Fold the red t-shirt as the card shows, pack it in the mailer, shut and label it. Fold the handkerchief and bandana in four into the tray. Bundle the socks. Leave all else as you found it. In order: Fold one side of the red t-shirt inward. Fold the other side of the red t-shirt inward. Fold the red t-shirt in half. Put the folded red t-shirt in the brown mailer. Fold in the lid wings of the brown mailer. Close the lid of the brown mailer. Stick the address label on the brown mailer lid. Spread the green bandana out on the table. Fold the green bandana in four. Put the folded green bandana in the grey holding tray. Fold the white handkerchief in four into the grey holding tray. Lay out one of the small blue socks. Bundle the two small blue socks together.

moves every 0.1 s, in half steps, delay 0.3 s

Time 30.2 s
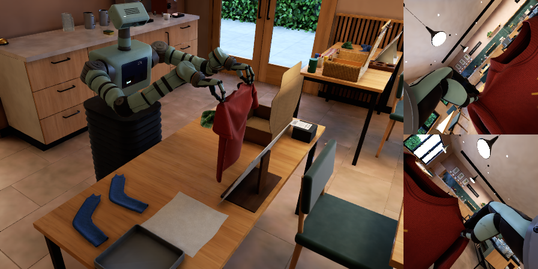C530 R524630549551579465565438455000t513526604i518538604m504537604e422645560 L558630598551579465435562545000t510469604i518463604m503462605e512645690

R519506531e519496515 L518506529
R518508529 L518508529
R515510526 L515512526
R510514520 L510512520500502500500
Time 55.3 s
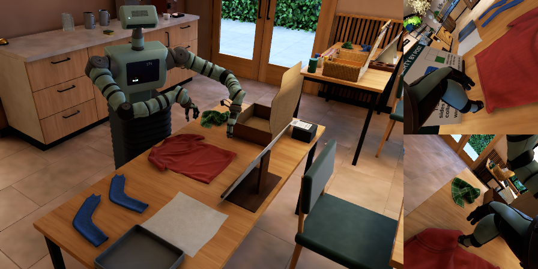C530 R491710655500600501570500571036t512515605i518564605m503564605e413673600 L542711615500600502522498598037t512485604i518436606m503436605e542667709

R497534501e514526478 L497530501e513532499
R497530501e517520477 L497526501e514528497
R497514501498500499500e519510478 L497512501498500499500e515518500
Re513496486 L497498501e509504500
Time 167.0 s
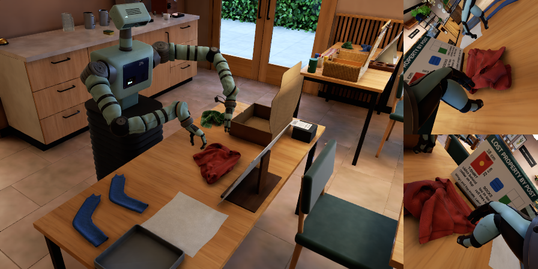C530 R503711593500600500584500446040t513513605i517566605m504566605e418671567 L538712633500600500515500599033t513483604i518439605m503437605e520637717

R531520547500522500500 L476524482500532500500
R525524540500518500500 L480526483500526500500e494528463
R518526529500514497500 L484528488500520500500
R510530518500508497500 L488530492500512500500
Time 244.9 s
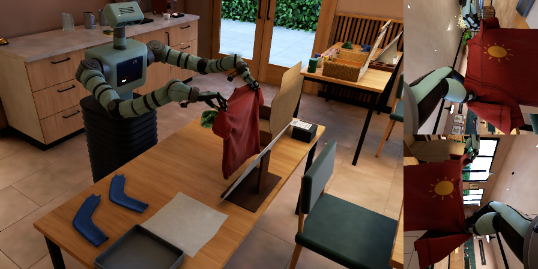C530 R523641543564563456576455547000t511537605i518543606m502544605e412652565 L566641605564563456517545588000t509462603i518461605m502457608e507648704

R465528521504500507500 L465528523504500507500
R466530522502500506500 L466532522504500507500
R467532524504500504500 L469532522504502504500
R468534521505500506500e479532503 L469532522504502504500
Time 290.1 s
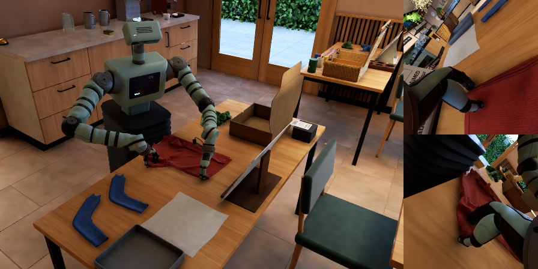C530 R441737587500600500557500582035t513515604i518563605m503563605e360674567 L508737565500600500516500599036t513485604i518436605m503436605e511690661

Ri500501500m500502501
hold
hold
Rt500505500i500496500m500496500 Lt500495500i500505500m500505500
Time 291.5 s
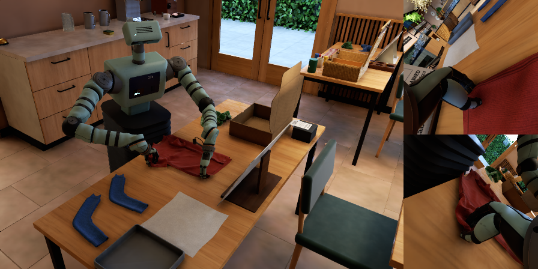C530 R442738589501600500557500582016t513526605i518555605m503553605e361675567 L508737566500600500516500599016t512478605i518449605m503449605e512690661

R501504503t500505500i500496500m500496500 L500504504t500498499i500506500m500505500
Rt500505500i500496500m500496500 Li500506499m500505500
R500502500t500505500i500496500m500495500 L502504504i500507499m500505500
R500502500t500506499i500496500 Lt501499500m500506500
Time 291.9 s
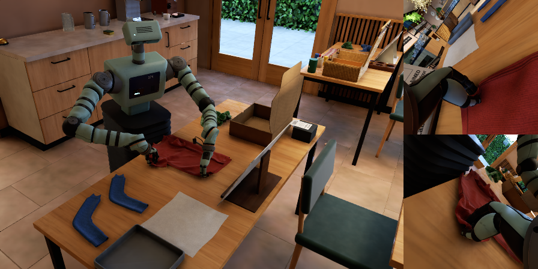C530 R442738589501600500557500582008t513530605i517551605m503549605e361675567 L508737567500600500516500599007t512474605i518454606m503454605e512690662

R499504502t500506499i500495500m500495500 L501502503t501500500i500504499
Rt500507499i500495500m500495500 Lt502487496i499507497m500504497
Rt500502500i500499500m500495500 Lt503474489i498515492m501508494
R498504499t501511497i500494498m500497499 Lt505464482i497521487m501512492
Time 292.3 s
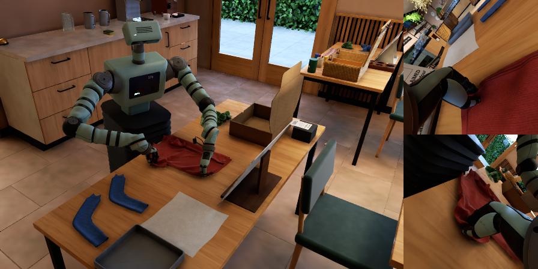C530 R442737589501600500557500582002t513532605i518548606m503545605e361675567 L508737567500600500517500599002t512475604i518460605m503460606e512690662

R498504499t502526489i499484493m501492495 Lm502512493
Rt504537480i498477488m501488493
Rt505539477i497476487m501487493 Li497522487
L501502503t505465482m501513492
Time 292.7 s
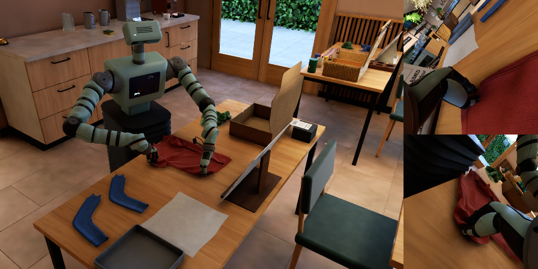C530 R442737589501600500557500582000t513533606i518546606m503543605e361675567 L508738567500600500517500599000t512472604i517460605m503459605e512691662

Lm502514492
hold
Li496523486
hold
Lm502514492
R499498502 L501500503t505464481
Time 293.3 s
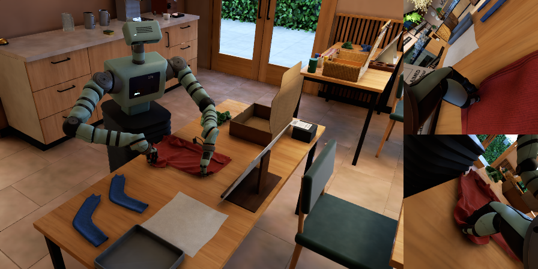C530 R442737589500600500557500582000t513534605i518545605m505543605e361675567 L508738567500600500517500599000t512472604i518460605m503460606e512691662

R501492505499500502500 L502498504499500502500
R503482511496500502500 L501494505
R505470515496500502500 L503488507496500502500m502515491
R506466518495500504500 L504484509495500504500
R507466523494500506500 L503484511495500504500
R511468525491500506500 L504486509495500504500
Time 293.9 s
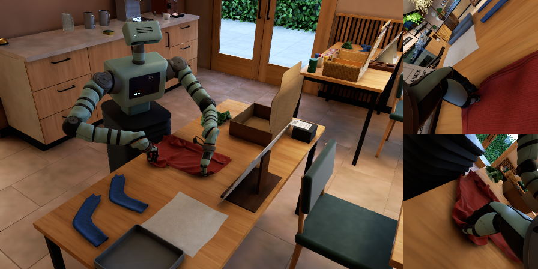C530 R443734591499600498557502582000t513534605i518545605m505543605e362673566 L508737567499600499517501599000t512472604i518460605m503459606e513691664

R512470526491500506500 L506486509493500503500
R514472527491500506500 L505486510492500505500
R515472530489500507500 L504488512491500506500
R517474534488500509500 L506490513491500506500
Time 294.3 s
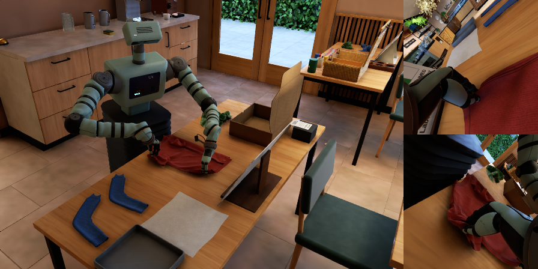C530 R445728595494600492557510582000t513534605i518545605m505542605e367668564 L510734568496600495516506598000t512472604i518460605m503460606e515692667

R519476535488500509500 L506490513490500508500
R518484536488500509500 L506492513490500508500
R519490537487500511500 L507494511489500507500
R519494537487500511500 L506498513489500507500
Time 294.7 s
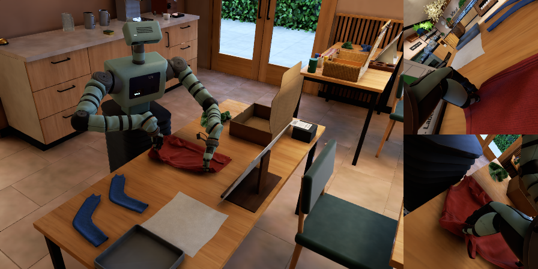C530 R449722602488598483556521580000t513534605i518545605m505542605e376664563 L511732570491599488516513598000t512472604i518460605m503460606e518694671

R519496537485500510500 L506498513489500507500
R518498539484500511500 L508498514488500509500
R518500539484500511500 L508498514488500509500
R519502537482498510500m500488493 L506500513488500509500
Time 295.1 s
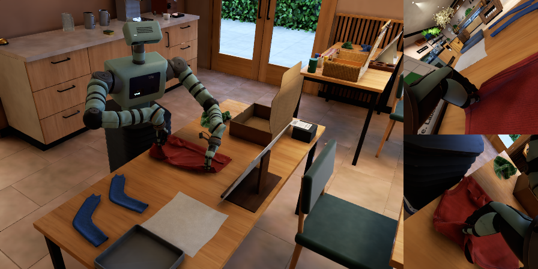C530 R453721609480594472554534577000t513534605i518545605m505542605e390661564 L512732572486597480515522596000t512472604i518460605m503459606e519697676

R519502537482498510500 L506500513488500509500
R519502537484500511500 L506498513489500507500
R519504535487500511500 L506498513489500507500
R518508532488500509500 L504500512489500507500
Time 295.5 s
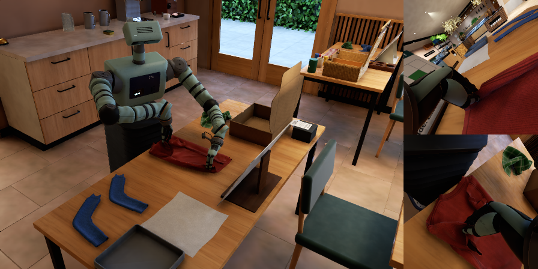C530 R457722617473587460549549572000t513534605i518545605m503541605e407657569 L514732575479593471513532594000t512472604i518460605m503459607e519701682

R519510530486500508500 L505500510489500507500
R519514530486500508500i497476487 L504500509489500507500i496524486
R518520532488500509500 L503502511491500506500
R516520528489500507500 L503502511492500505500t505464481i496524485
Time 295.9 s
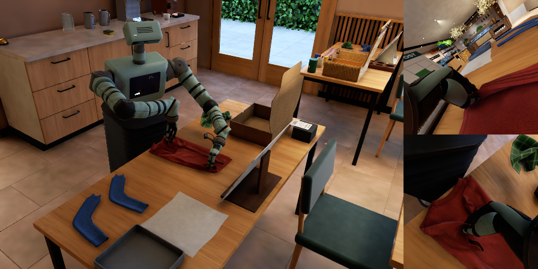C530 R462724625465579450545561565000t513534605i518545606m503541605e422655577 L516732577473588462511542590000t512472604i518460605m503459607e518704686

R513518524490500505500 L504500509492500505500
R510516518492500505500 L503500507492500505500
R508512514495500501500 L500500504
R504506509
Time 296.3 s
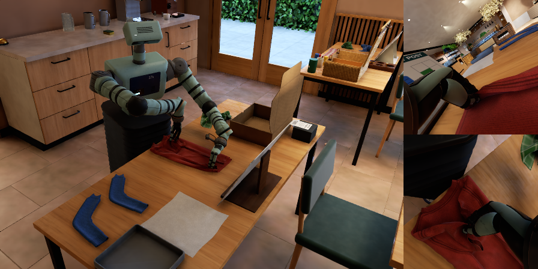C530 R466729630460573444541569560000t513534605i518545606m503541605e432656586 L517733579470585457509547588000t512472604i518461604m503460606e516706688

R498500503500500500500 L499496502500500500500
hold
hold
hold
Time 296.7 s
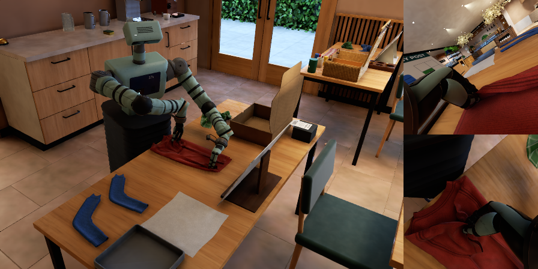C530 R467731632459571442540571558000t513534605i518545606m503541605e435657590 L517733579469584455508549587000t512472604i518461605m503460606e516707689

hold
L496496500
R497498498
L496496500
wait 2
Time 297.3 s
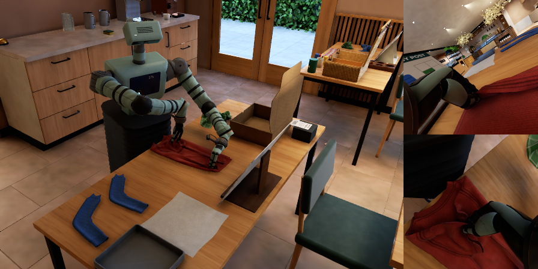C530 R467731631459571442540571558000t513534605i518545606m503541605e434657589 L517733579469584455508549587000t512472604i518461605m503460606e515707689

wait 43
R499496502
R500496504502500497500
R502494508506500494500
R504494509509500494500 L496496500
R506492509510498492500
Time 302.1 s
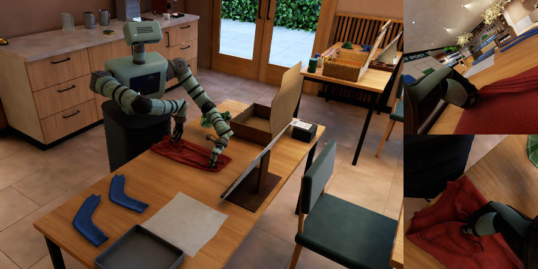C530 R467730632461572443541569559000t513535605i519545606m503541605e434657589 L517733579469584455508549587000t512472604i518461605m503460606e515707689

R505492510510498492500 L496496500498500499500
R504494509509500494500
R504494509509500494500 L497496501
R502494508508500495500
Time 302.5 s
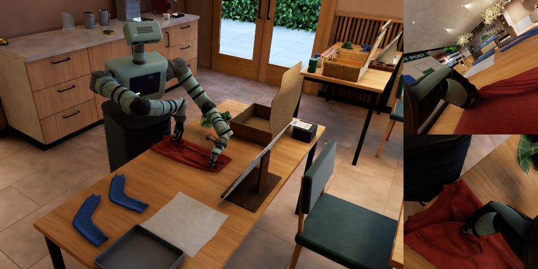C530 R469730634465577448544563564000t513535605i519545606m503541605e432659587 L517733579469584455508550586000t512472604i518461605m503460606e515707689

R501494505505500496500
R501496503
hold
hold
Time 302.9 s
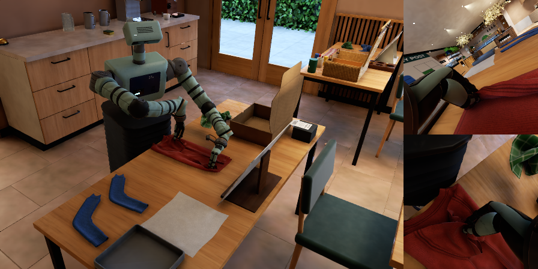C530 R470729636468581452546558567000t513535605i519545606m503541605e431660586 L517733579469584455508550586000t512472604i518461605m503460606e515707689

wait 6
Rt504534480i497478488m501491494 Lt505466484i497521488m502512492
Rt502517491i498491495m501501498 Lt503481493i499506496m501500497
Rt500493498i499508499m500514500 Lt501502500i500487501m500484501
Rt499482500i499515500m499518501 Lt500511500i500481501m501483499
Rt499480500i500515500m499517501 Lt500514501i499480500m501485499
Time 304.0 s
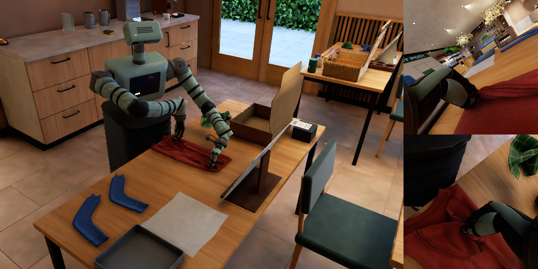C530 R470729636468582452546558567000t514535605i519546606m505542605e431660586 L517733579469584455508550586000t512472604i518460605m503459606e515707689

Rt499486500i500510500 Li500487500m500490499
Rt500495500i500503500m499503500 Lt500504500i500495500m500495500
hold
Rt500501500m500499500
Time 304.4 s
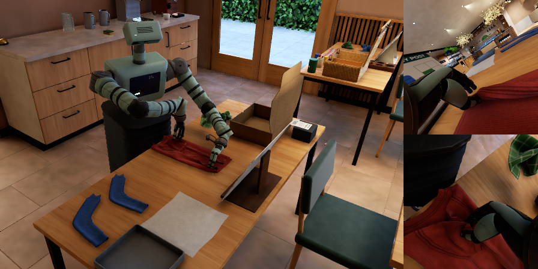C530 R470729636468582452546558567028t513519604i518560605m504560605e431660586 L517733579469584455508550586027t512481605i517441605m504442605e515707689

Rt500501500
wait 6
R499496502504500498500 L499496502505500496500
R500496504509500494500 L501496503510500492500
R500496504512500491500 L501494505515500490500
R501496505516500489500 L500494507520500486500
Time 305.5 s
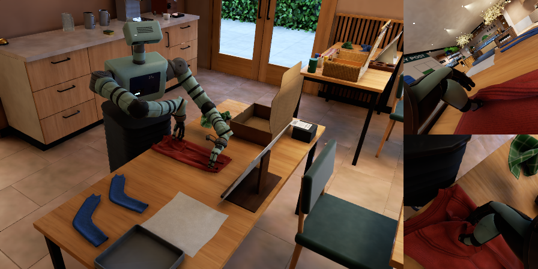C530 R470729636468582452546557567031t513517604i518562606m503561605e431660586 L517733579469584455509549587032t513483604i518438606m504439605e516707689

R500496507519500488500 L502494508524500484500
R500496507519500488500 L504494509526500483500
R502498508516502489500 L505494508528500482500
R501498510515500490500 L505496508528500482500
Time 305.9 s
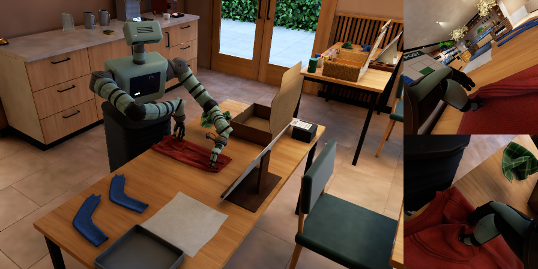C530 R471729638474589462550546573031t513517604i518562606m503561605e425665582 L518733580477592467513537592032t513483604i518438606m504438605e520702688

R502498508512500491500e476530493 L504496509528500482500
R503498507512500491500 L504496509526500481500
R502498508512500491500 L504496509526500481500
R502500508510500492500 L505496510528500482500
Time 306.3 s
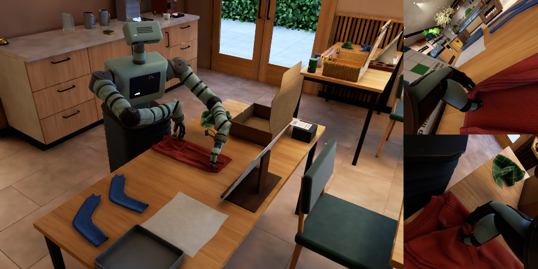C530 R472729640481594473553533578031t513517604i518562606m503561605e420670579 L520734583490599487516515598032t513483604i518438606m504438605e524695683

R504498512510500492500 L509496512529500480500
R508496514511500493500 L510496515529500480500
R507496516511500493500 L513492522526500483500
R507494516510500492500 L515490525521500485500
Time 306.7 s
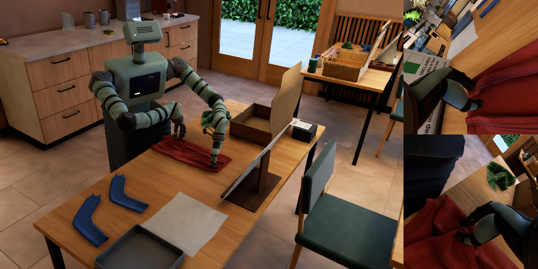C530 R474729642488598482555521580031t513517604i518562606m503561605e417675579 L522734586507599510516489598032t513483604i518438606m504438605e525689678

R507488511509500494500 L513486522512500491500
R506482506508500495500 L510478518503500499500
R505474503507500497500 L506472518495500504500
R503468502505500496500 L505468515491500506500
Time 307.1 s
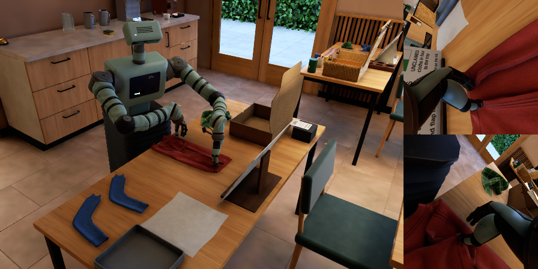C530 R476729645493599489556513582031t513517604i518562606m503561605e416678579 L526733591517595524514473595032t513483604i518438606m504438605e527685675

R502472501 L502470508490500505500
R500478500503500499500 L499478506491500506500
L500486504495500504500
R500494500501500498500 L499494502
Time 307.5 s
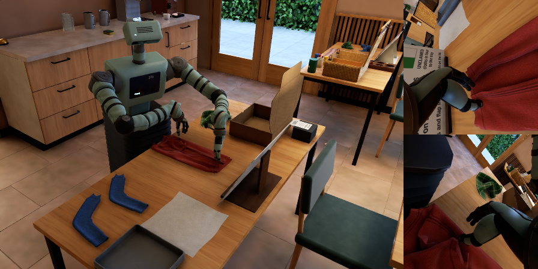C530 R477723646496600493557508582031t513517604i518562606m503561605e415676578 L527727594514597520515478596032t513483604i518438606m504438605e530684680

hold
R497498501
R496498500t500497500i500502500m500503500 Lt500502500i500498500m500498500
R497494486500506500500t500496500i500504500m500504500 L499494497496498502500t500504500i500496500m500496500
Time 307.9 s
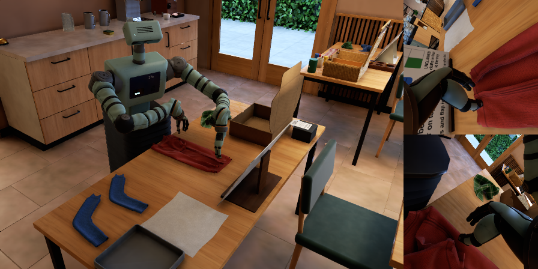C530 R478721646496600495557507582031t513517604i518562606m503561605e415675578 L528725594512598517515481597032t513483604i518438606m504438605e531684682

R499490471501512498500m500504500 L501494494495496504500
R499488455501518498500 L502492489493494503500
R499488441501524498500 L504490486491492504500
R500486430502528497500 L505490484489490507500
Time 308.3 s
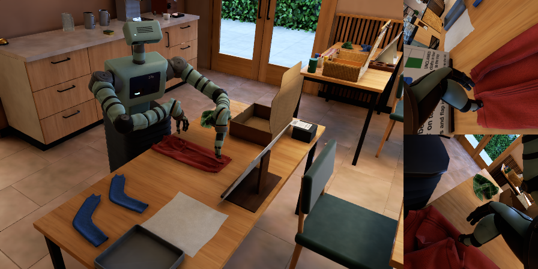C530 R478721643496600495559506580037t513515604i518564606m503564605e413675576 L528725594511598516514483597037t512485604i518436606m504436606e530684682

R502486424502532497500 L505490484489488507500
R503488425502534497500 L503490483490488505500
R505490426502532497500 L501492482490490505500
R505492426501532498500 L499494483490490505500
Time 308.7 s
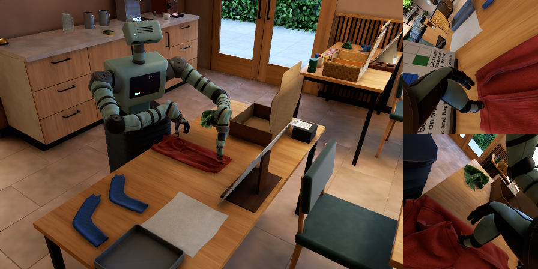C530 R478719629497600497574504567039t513514604i518565606m503566605e403673570 L529724590505599510508490599039t512486604i518435606m504435606e530685682

R509492428501532498500 L498494485491490504500
R509494431501532498500 L497494486495490501500
R509494431499534497500 L494496487496490502500
R511496432499534497500 L489496487497492501500
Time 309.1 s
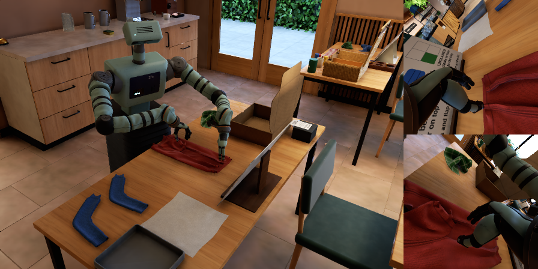C530 R480717612499600500588501547039t513514604i518565606m503566605e395671567 L529723586501600502500498600039t512486604i518435606m504435606e529686681

R514500434498532499500 L489496487498492499500
R515500437500532500500 L489496487498490499500
R517502438500534500500 L488498486500490500500
R517504438498534499500 L487500487500492500500
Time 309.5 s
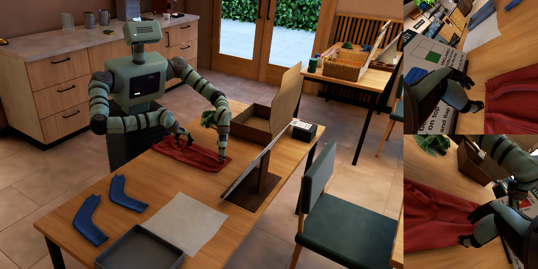C530 R483717597500600500597500523039t513514604i518565606m503566605e391670566 L528722582499600500493500600039t512486604i518435606m504435605e527687678

R517506438498532499500 L487500487500492500500
R518510439498532499500 L486500485500492500500
R520510440498532499500 L486500485500492500500
R521512442498532499500 L485502486498492499500
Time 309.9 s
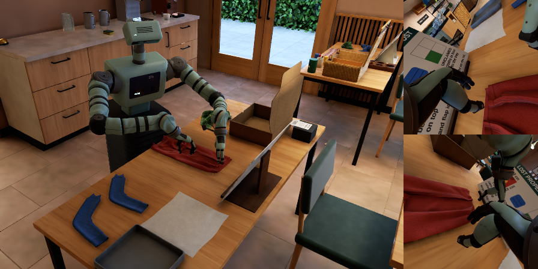C530 R487719580500600501600500494039t513514604i518565606m503566605e392670566 L525723578499600500485500599039t512486604i518435606m504435606e525687675

R521514445498532499500 L483502485498494499500
R521516450497530501500 L485502486500494500500
R520514456497528501500 L487502487500494500500
R515512467498522499500 L489502491500496500500
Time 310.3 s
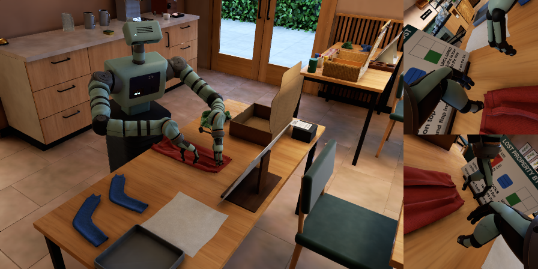C530 R491721568500600501596500472039t513514604i518565606m503566605e396672568 L522724575499600500480500598039t512486604i518435606m504435605e522687671

R510508480498514499500 L493500496
R505502491 L494498499498498499500
R500498500498502499500
L498496503500500500500
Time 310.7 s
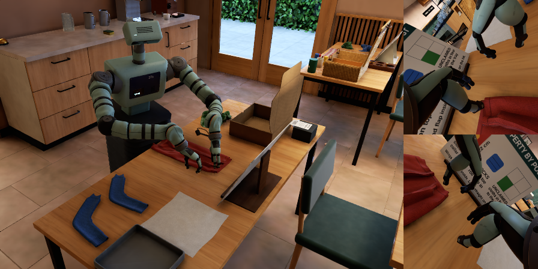C530 R495725559500600501589500455039t513514604i518565606m503566605e400673570 L520725572499600500477500597039t512486604i518435606m504435606e520687668

hold
hold
hold
R501496503 L501498503
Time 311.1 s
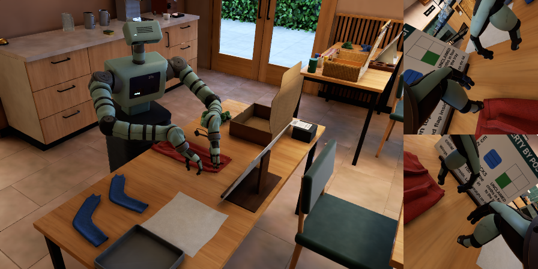C530 R496725558500600500588500453039t513514604i518565606m503566605e401674570 L520725572500600500476500597039t512486604i518435606m504435606e520687669

hold
R501496503
hold
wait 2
B500498504
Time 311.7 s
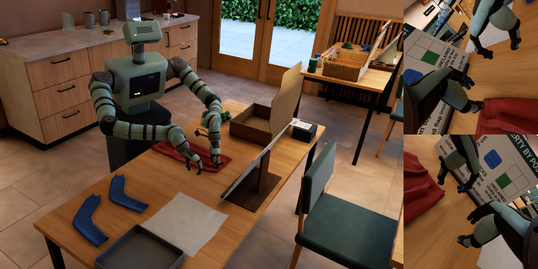C530 R496725558500600500588500453039t513514604i518565606m503566605e401673570 L520725572500600500476500597039t512486604i518435606m504435606e520688669

B498494517
B496488534
B495482549
R494496501500500500500 B494478558
B494476562
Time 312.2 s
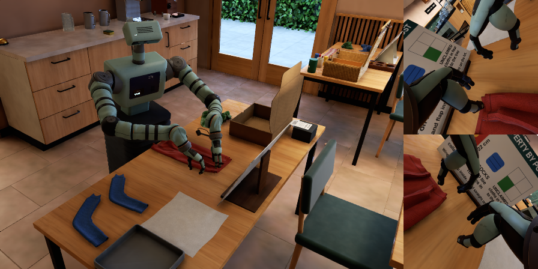C530 R502725564500600500592500460039t513514604i518565606m503566605e405673569 L525726579499600499469500595039t512486604i518435606m504435606e519688674

B495478559
B495482549
B496487535
B498493518
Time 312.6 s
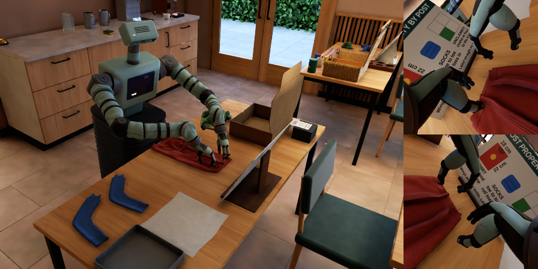C530 R513725576500600500597500475039t513514604i518565606m503566605e418673566 L533725595500600499454500589039t512486604i518435606m504435606e511688690

hold
hold
hold
hold
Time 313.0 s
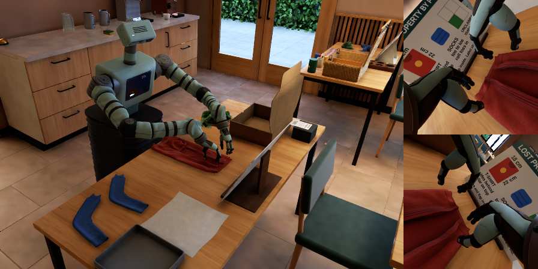C530 R517725582500600500598500482039t513514604i518565606m503566605e423673565 L536725603500600499448500585039t512486604i518435606m504435606e507688695

hold
R497486503e499504508 L497486503e492494494
R499468501499500499500e496500520 L499468501499500499500e482482492
R499454501e494490529 L497454503e474466488
